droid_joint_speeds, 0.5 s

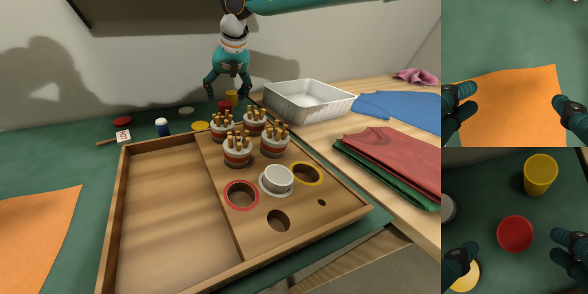R joints 73 46 -67 81 -124 72 -24, 619 -205 89, 42 -9 -90, -21 -98 0, 73, tips 0 -46 146, 12 44 147, -12 45 146. L joints 67 73 -59 111 -99 80 -51, 458 271 152, 17 -4 -99, -26 -97 0, 77, tips 0 48 145, 12 -46 146, -12 -46 146. Torso joints 485. Base. Head -20 40. Camera 188 -29 271, 72 -26 -64, -34 -94 0

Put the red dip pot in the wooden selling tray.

[-0.05, -0.11, -0.03, -0.23, -0.03, -0.14, -0.09, 0.45, 0.000, -0.004, -0.002, 0.000, 0.003, 0.000, 0.000, 0.001, 0.000, 0.00, 0.00, 0.00, 0.00, 0.00, 0.00, 0.00, 0.39, 0.000, 0.000, 0.000, 0.000, 0.000, 0.000, 0.000, 0.000, 0.000, 0.000, 0.000, 0.000, 0.000, 0.00, 0.00]
